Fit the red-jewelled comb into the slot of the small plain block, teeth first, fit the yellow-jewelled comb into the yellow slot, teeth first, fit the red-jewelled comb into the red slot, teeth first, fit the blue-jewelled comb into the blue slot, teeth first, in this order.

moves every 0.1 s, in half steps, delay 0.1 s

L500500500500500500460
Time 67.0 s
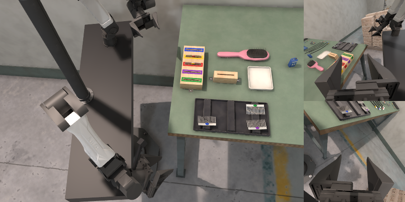C559 R490756333576561524554462425075 L480721464542519411409502458075

L504504499509506496460
L513512497521514489460
L524518496536522480479
L528522495548530473500
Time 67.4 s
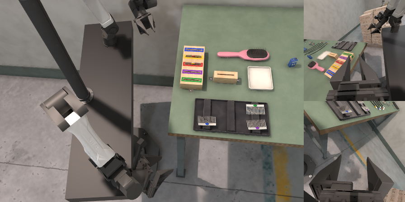C559 R490756333576561524554462425075 L482723464537526411407512465022

L532524494556532466500
L536526496559534463500
L538526497559534461500
L540526497557534460500
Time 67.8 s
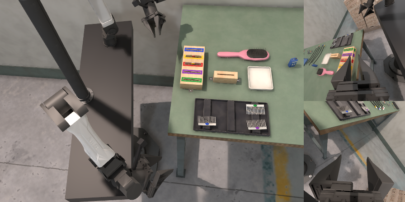C559 R490756333576561524554462425075 L488727463527549417409540494022

L540528497558536459500
L540528497556536458500
L542528498555536460500
L544528498555536460500
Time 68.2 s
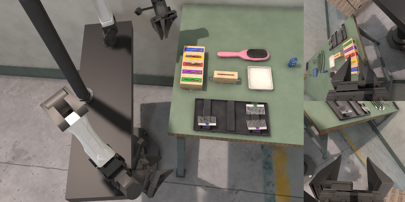C559 R490756333576561524554462425075 L494732462525569433424557531022

L544528498556536458500
L544530498556536458500
L542532498554536458500
L540536497553536460500
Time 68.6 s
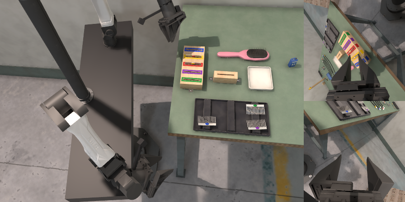C559 R490756333576561524554462425075 L500738462532582453450557565022

L542536498553534460500
L544536496555534460500
L544540496555534460500
L540546497557532460500
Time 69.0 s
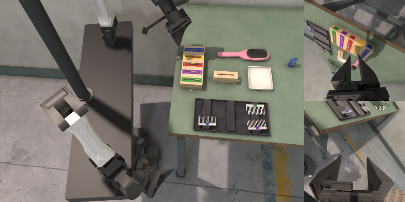C559 R490756333576561524554462425075 L509743461547584473480540590022

L535548498555530462500
L535546498552528463500
L532538497546524470500
L525530498537518476500
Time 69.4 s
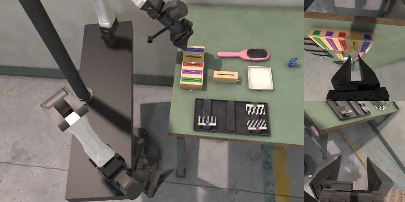C559 R490756333576561524554462425075 L516750461563577490503510599022

L515522499525512483500
hold
hold
L498510500504502501500
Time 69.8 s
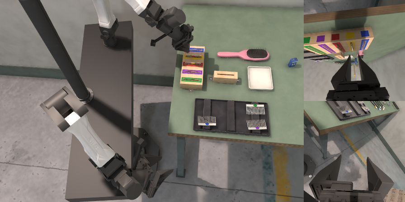C559 R490756333576561524554462425075 L518751461569572494508500600022

hold
hold
L504516499500498502500
L513526497495494505500
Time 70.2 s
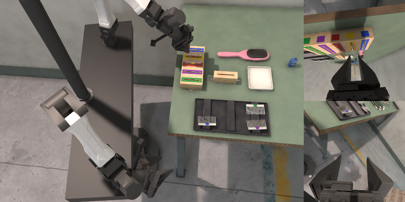C559 R490756333576561524554462425075 L518752461569573494508500600022

L513538497492494506500
L509542496492494506500
L508534500495496505500
L504532499
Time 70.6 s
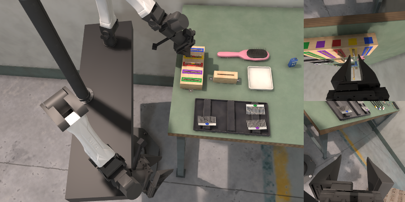C559 R490756333576561524554462425075 L520758460566575494505504600022

L502526500
L500520502498498501500
hold
hold
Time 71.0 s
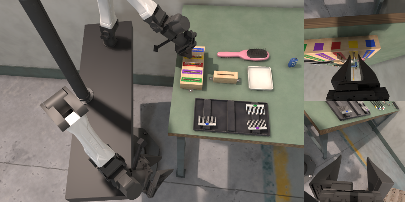C559 R490756333576561524554462425075 L521760460566575493505504600022

L495512503499498504478
hold
hold
hold
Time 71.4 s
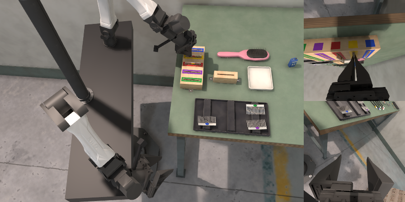C559 R490756333576561524554462425075 L521760460566575494505504600001

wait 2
L500474500498500500500
L505436497497500497500
L508410492497500495500
L514408485499500494500
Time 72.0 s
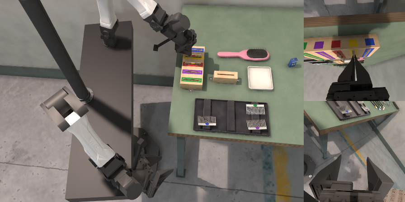C559 R490756333576561524554462425075 L520755460566575493505504600001

L536432470
L559462451501502496500
L582484436500502492500
L593500430499504489500
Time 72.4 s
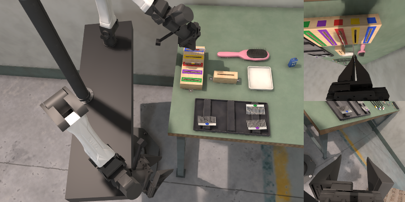C559 R490756333576561524554462425075 L528745454568573493506504600001

L598506429498506485500
L600506430500506484500
L593506432500506484500
L579506437499504485500
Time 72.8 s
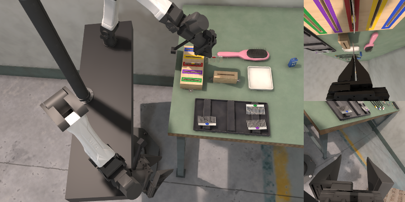C559 R490756333576561524554462425075 L545746442573567490510504599001

L554510449
L530516460498500493500
L515512473
L510506484
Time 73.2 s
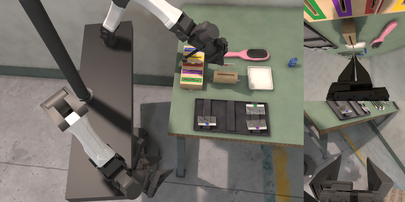C559 R490756333576561524554462425075 L552748434576564489511505599001

hold
hold
L504516493501496496500
L501532494503494497500
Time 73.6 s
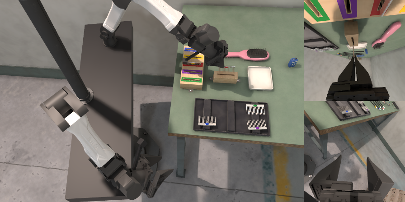C559 R490756333576561524554462425075 L553749433576564489511504599001

L499538496
L497536497
L496526499502498500500
L496520499
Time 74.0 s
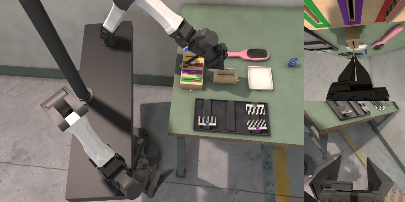C559 R490756333576561524554462424075 L553752432578562491509503600001

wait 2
L497498497500496500500
L495486497500494502500
L497498503501492511500
L504508509502492517500
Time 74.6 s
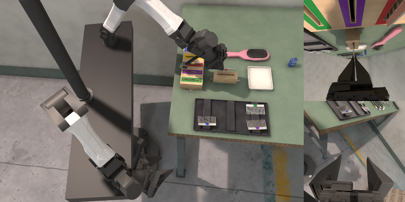C559 R490756333576561524554462425075 L552752433577564493507503600001

L507516506502494519500
L505520503502496519500
L505528503500498516500
L505536503501498513500
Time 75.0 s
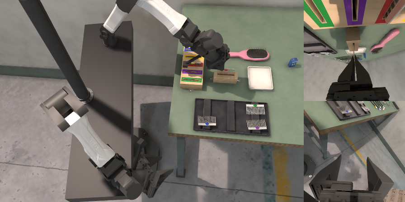C559 R490756333576561524554462425075 L553753433570571496504502600001

L503546505502500509500
L499550504503502505500
L499538504
hold
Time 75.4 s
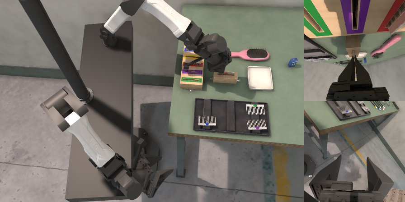C559 R490756333576561524554462425075 L553760433568573496504501600001

L497520505
hold
L497522505501502504521
hold
hold
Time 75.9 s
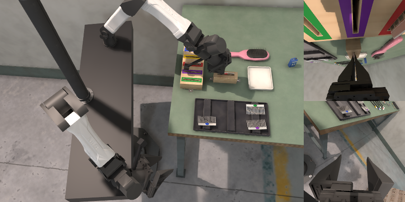C559 R490756333576561524554462425075 L553760433568573496505502600015

L495520503
hold
hold
hold
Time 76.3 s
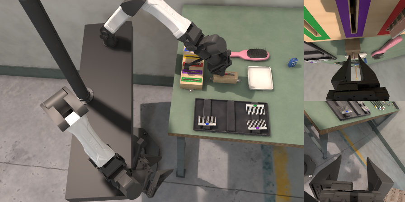C559 R490756333576561524554462425075 L554760434568573496505501600022

L493476494500500500500
L486438488497500495500
L469432499497500497500
L451440507495502497500
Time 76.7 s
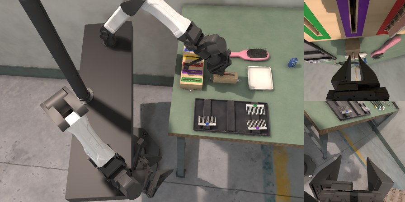C559 R490756333576561524554462425075 L552757433567574496504501600022

L428460524494502499500
L412476540494500501500
L406490547495500503500
L404498546497500505500
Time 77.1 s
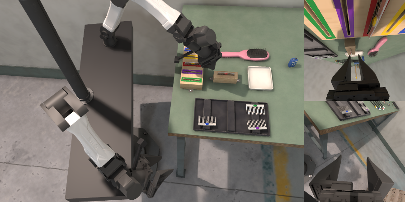C559 R490756333576561524554462425075 L539752439567574494505503600022

L407502545
L414502541497498503500
L430500534497498503500
L449498524
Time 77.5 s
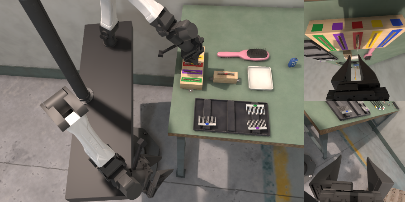C559 R490756333576561524554462425075 L522753447564576494505503600022

L470496513
hold
hold
hold
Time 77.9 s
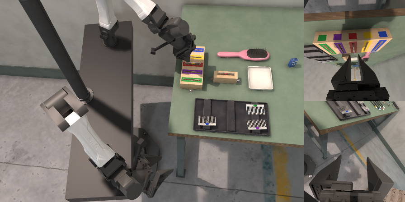C559 R490756333576561524554462425075 L518753450564577494505504600022

L498524501499502504500
L500548502501502506500
L503556503
L503550503
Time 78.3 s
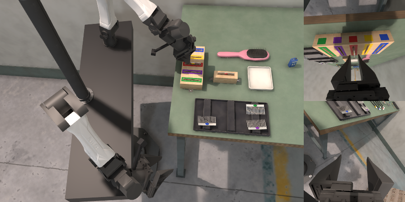C559 R490756333576561524554462425075 L518758450563578494505504600022

L499534504
hold
hold
hold
L495514505503502505478
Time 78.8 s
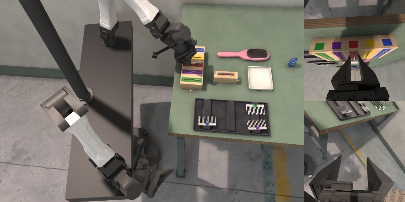C559 R490756333576561524554462425075 L519760449563577494505504600022

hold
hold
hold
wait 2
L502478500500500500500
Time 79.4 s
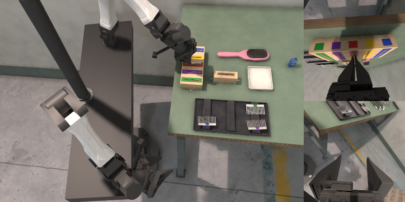C559 R490756333576561524554462425075 L519760450563577494506504600001

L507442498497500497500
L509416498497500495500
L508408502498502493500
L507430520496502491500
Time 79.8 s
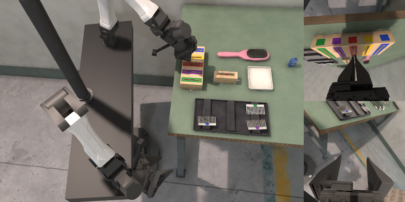C559 R490756333576561524554462425075 L519753450562578494506503600002

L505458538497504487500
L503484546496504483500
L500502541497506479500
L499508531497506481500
